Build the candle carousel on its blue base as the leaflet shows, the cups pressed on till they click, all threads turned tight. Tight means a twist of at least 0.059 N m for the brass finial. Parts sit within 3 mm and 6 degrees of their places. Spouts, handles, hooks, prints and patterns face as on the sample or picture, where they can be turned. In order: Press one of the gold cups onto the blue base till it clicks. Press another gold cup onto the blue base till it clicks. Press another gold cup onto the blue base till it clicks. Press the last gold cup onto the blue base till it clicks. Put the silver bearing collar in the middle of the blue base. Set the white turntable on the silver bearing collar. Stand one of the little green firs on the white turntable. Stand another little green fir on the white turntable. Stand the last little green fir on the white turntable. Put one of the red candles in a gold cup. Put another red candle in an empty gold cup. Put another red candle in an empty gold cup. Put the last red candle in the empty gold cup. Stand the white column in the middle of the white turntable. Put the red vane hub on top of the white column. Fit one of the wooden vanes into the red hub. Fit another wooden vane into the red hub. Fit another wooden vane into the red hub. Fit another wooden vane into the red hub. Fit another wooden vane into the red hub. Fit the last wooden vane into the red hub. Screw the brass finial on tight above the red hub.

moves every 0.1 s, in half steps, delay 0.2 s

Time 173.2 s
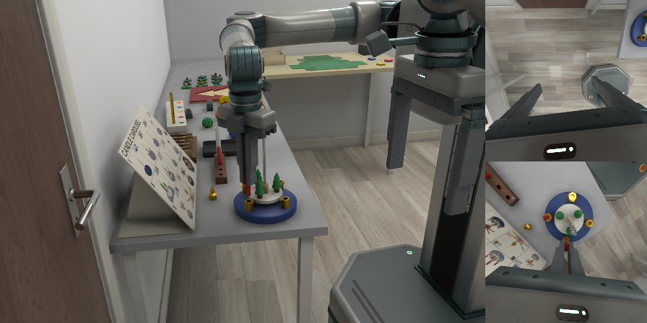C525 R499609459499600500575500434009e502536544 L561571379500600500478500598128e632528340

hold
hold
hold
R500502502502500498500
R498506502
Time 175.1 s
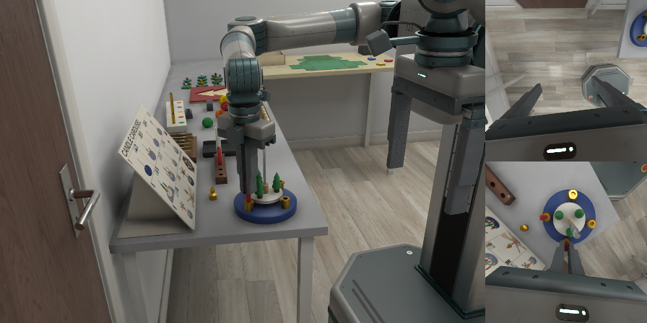C525 R499615459500600501575501434009e502540543 L561571379500600500478500598128e632528340

hold
hold
R500506502
R500500502498500500510e500496498
R500498502498500500509 Le496502500
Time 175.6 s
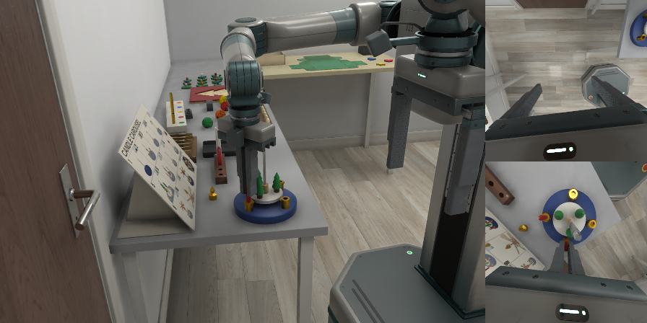C525 R499616459500600501575501434009e502541543 L561571379500600500478500598128e632528340

hold
R504494504500500500500
hold
hold
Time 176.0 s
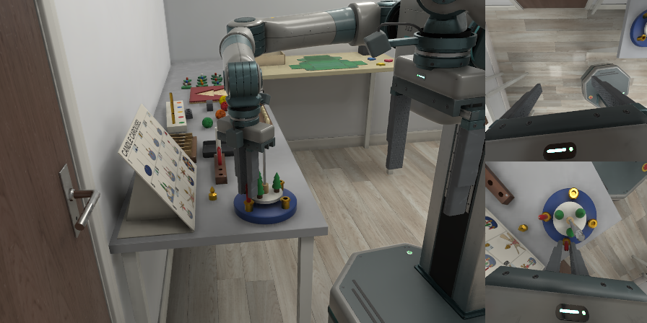C525 R498616459500600501575500434018e502540543 L560571379500600500478500598128e632528340

hold
R500484502
R500470502
R500454502
R500444504500498500500
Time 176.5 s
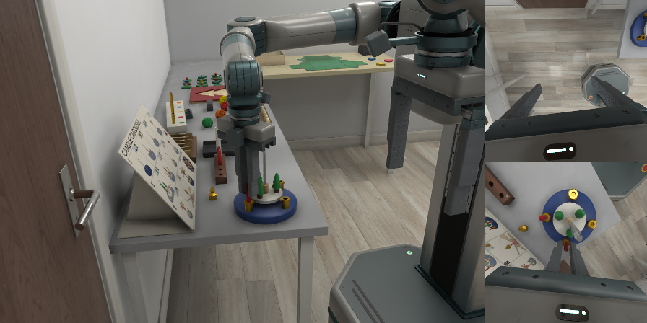C525 R499615459501600501575500434018e502540543 L560571379500600500478500598128e632528340

R499426512500492500500
R493416528498482500503
R481432565498476500500
R471462602500472500500
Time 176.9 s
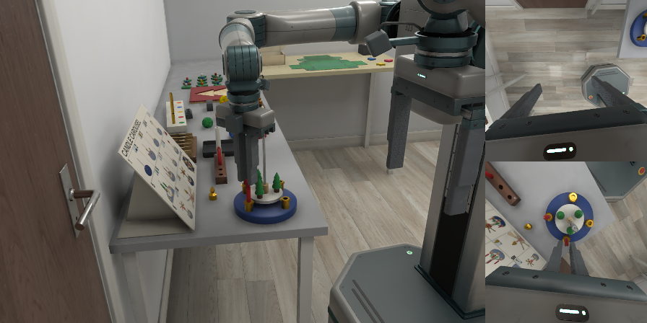C525 R498607459500600501576500435018e502535544 L561571379500600500478500598128e632528340

R464492626500472500500
R461508634500472498500
R461516636500472498500
R461516636500472500500
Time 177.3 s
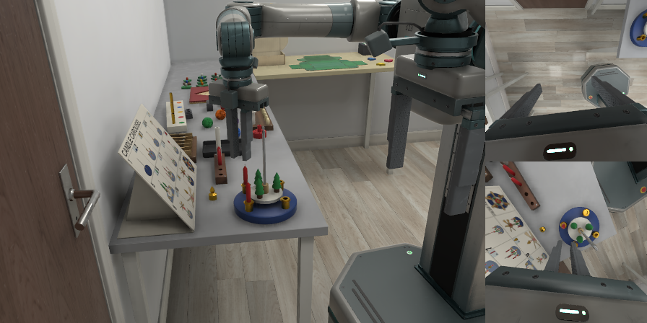C525 R494598473500600500585500447021e500530558 L561571379500600500478500598128e632528340

R461518636500474500500e514506621
R461522634500474500500e518512613
R463530632502474500500e524514611
R464538628502474500500
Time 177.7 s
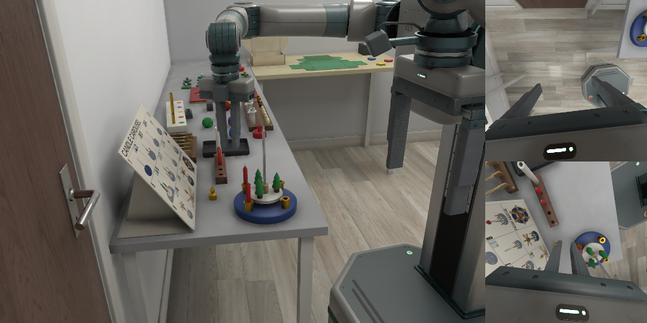C525 R487601496500600500593500462021e501532580 L561571379500600500478500598128e632528340

R470542612502478500500
R474538589500482500500
R483534557500488500500
R492530532
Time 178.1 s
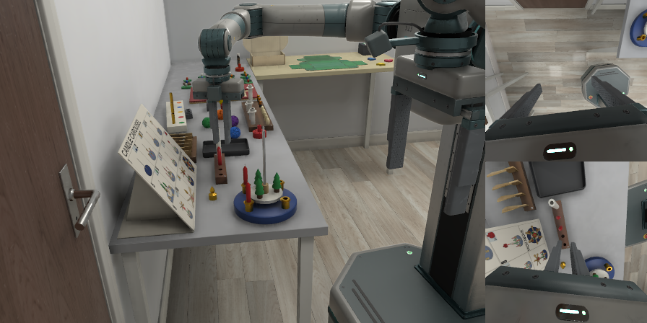C525 R481607518500600500597500476021e506535599 L561571379500600500478500598128e632529340

R497520514
hold
hold
hold
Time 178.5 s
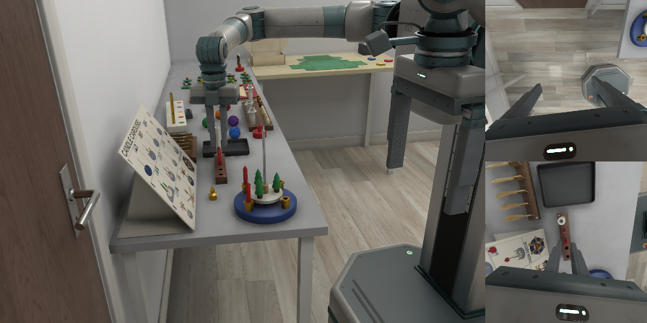C525 R478613525500600500598500482021e508538605 L561571379500600500478500598128e632528340

R502514500
R500530498
R500544498
R500546500498498502500
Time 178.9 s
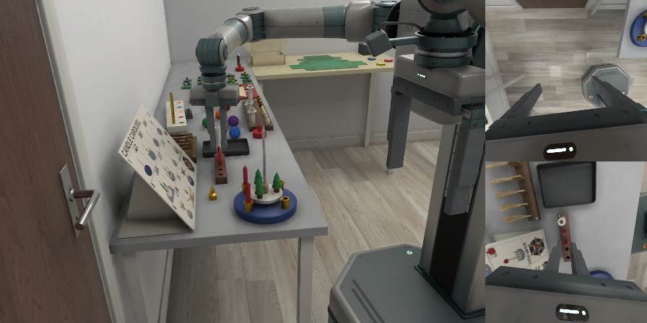C525 R478614525500600500598500482021e508539605 L561571379500600500478500598128e632528340

R500540500
R502530502
R502518502
hold
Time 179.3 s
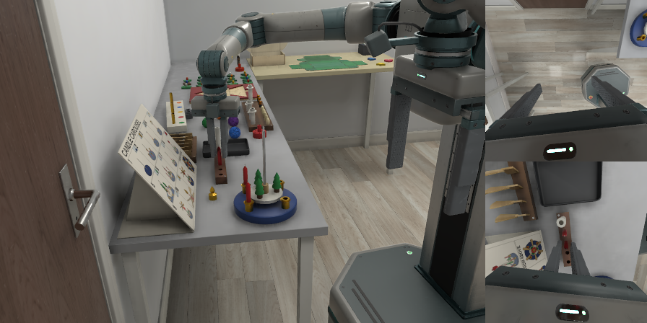C525 R478622525500600500598500482021e508543604 L560571379500600500478500598128e632528340

hold
R502498502500502500492
hold
R500498502500500500494
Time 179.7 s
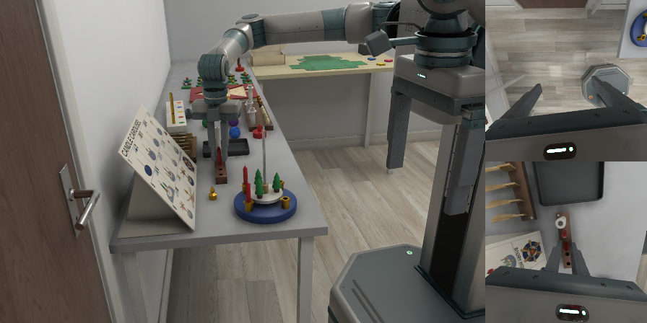C525 R478624525500600500598500482021e508544604 L560571379500600500478500598128e632528340

hold
R500498502500500500496
hold
R502498502500500500496
hold
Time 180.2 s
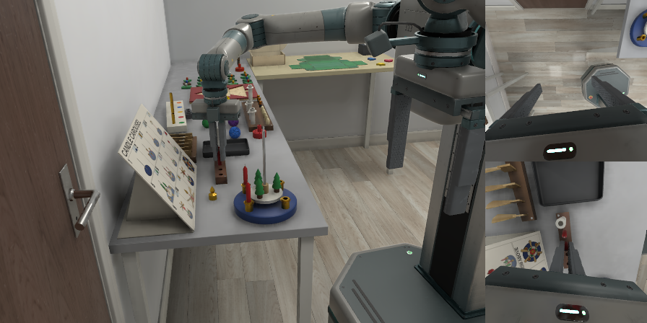C525 R478624525500600500598500482009e508544604 L561571379500600500478500598128e632528340

hold
R502480502
R502460500
R500438500
R504428498
R527434481
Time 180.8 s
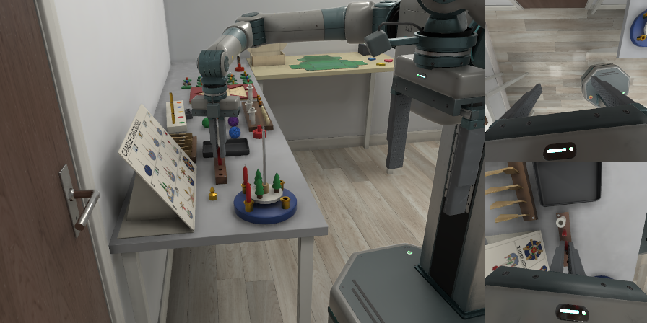C525 R478620525500600500598500482009e508543604 L560571379500600500478500598128e632528340

R554444459e487468473
R579454436e484470455
R590458421
R594472409500502498500
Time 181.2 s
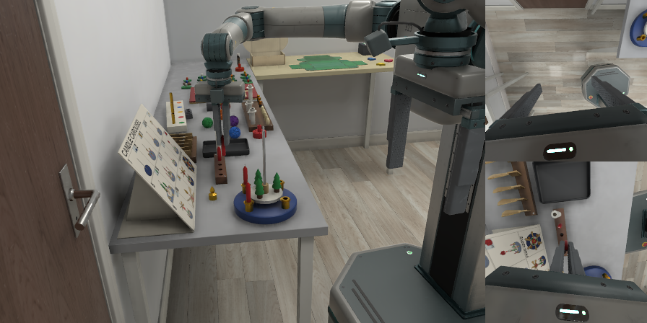C525 R483609520499600500598501482009e507538603 L560571379500600500478500598128e632528340

R593486403
R593496399
R591504399
R589508403
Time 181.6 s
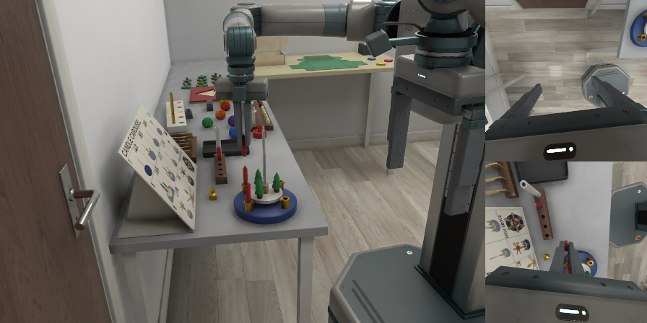C525 R499605504500600500598500481009e503534591 L561571379500600500478500598128e632528340

R586512412
R571514428e494508418
R554516449498502500500
R531516472
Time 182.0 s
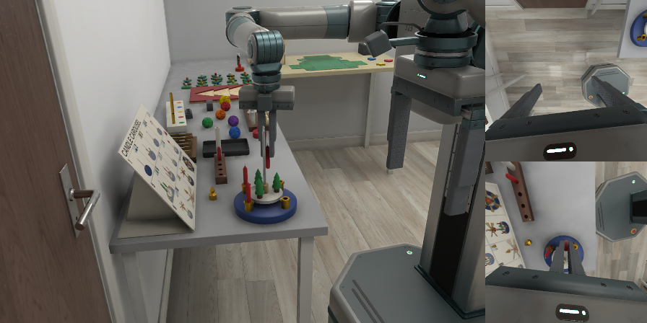C525 R513606488500600501598500481009e500535573 L561571379500600500478500598128e632528340

R515514487
R508510496
R504508500
hold
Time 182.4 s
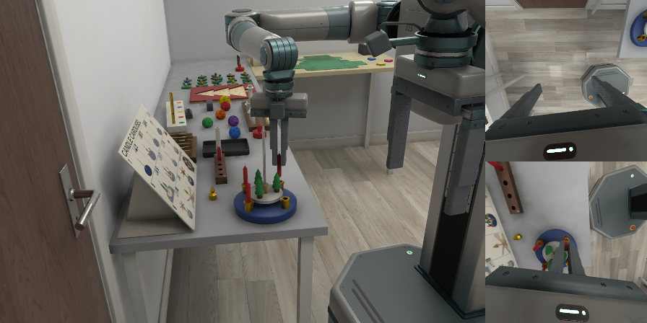C525 R519609482500600500598500480009e500537565 L561571379500600500478500598128e632528340

R502502502
hold
hold
hold
R500502502
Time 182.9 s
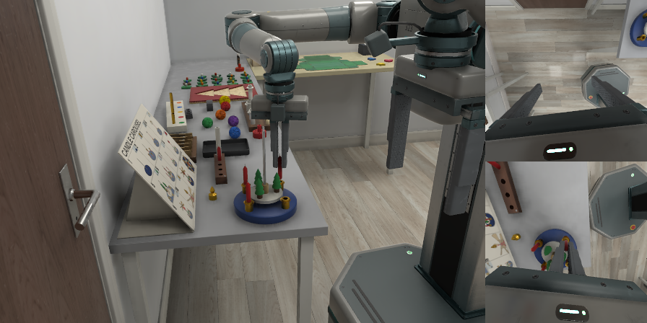C525 R519610482500600500598500480009e500538565 L561571379500600500478500598128e632528340

R500506500502498500500
R500510500
R500510502
R500512502
R500512502
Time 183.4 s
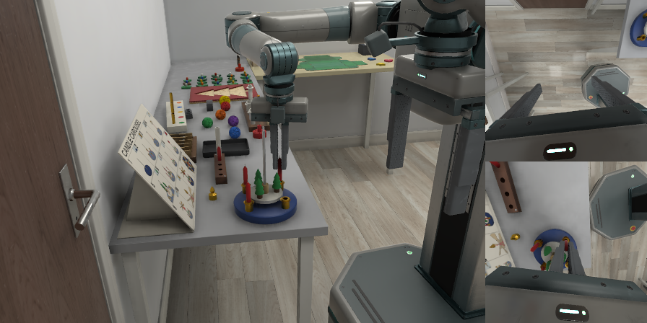C525 R519612482500600501598500481009e500538564 L561571379500600500478500598128e632528340

hold
hold
hold
R502512502
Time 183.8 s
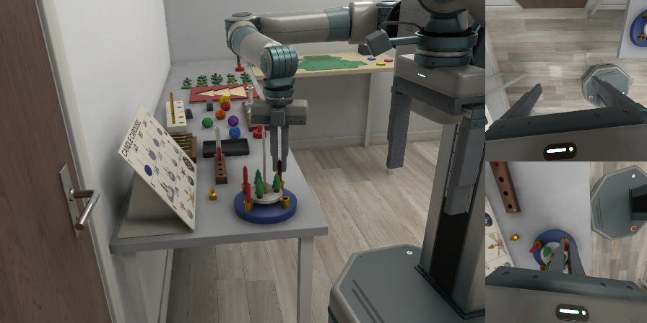C525 R519613482500600501598500481009e500539564 L561571379500600500478500598128e632528340

R502522502
R502528502
R502532504
hold
hold
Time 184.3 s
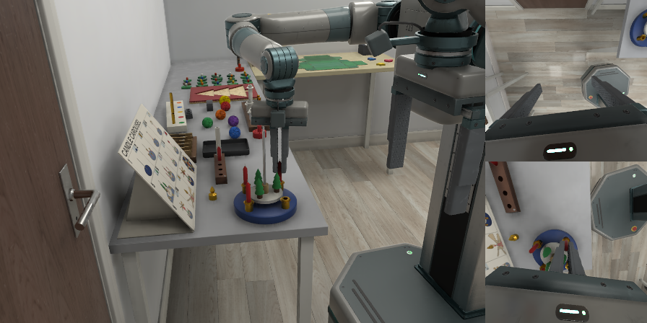C525 R519614482500600501598500481009e500540564 L561571379500600500478500598128e632528340

hold
hold
hold
R502528502
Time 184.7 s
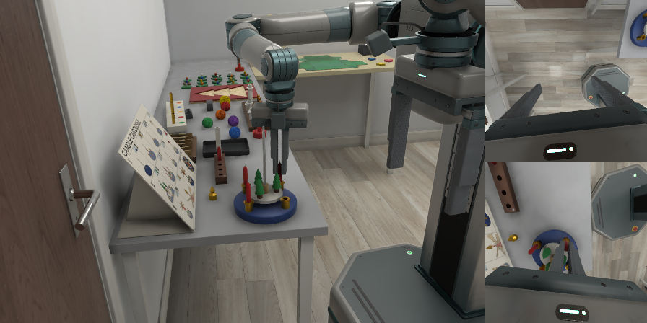C525 R519615482500600501598500481009e500540564 L561571379500600500478500598128e631528340

R502532502
hold
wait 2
R502514504
R502502502500500500510
